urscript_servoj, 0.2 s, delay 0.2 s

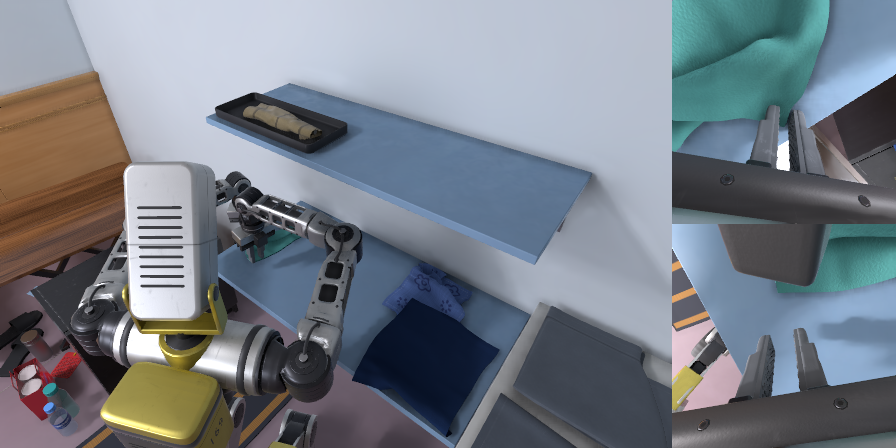R joints 100 4 -90 78 -81 87 18, 449 66 62, 4 9 -99, 83 -55 -1, 20. L joints 92 21 -90 58 90 -87 -133, 593 142 15, 8 -5 -100, -16 98 -6, 11. Torso joints 187. Base. Camera -331 -388 873, 75 20 -63, 24 -97 -3
servoj([1.7440, 0.0749, -1.5709, 1.3694, -1.4212, 1.5160, 0.3169]) # right
rq_move(208) # right
servoj([1.6096, 0.3680, -1.5661, 1.0206, 1.5780, -1.5107, -2.3219]) # left
rq_move(230) # left
set_torso([0.187])
set_base([0.000, 0.000, 0.0000])

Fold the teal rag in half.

servoj([1.7439, 0.0740, -1.5709, 1.3671, -1.4208, 1.5165, 0.3155]) # right
servoj([1.6058, 0.3602, -1.5686, 1.0072, 1.5788, -1.5141, -2.3276]) # left
rq_move(239) # left
set_base([0.000, 0.000, -0.0003])
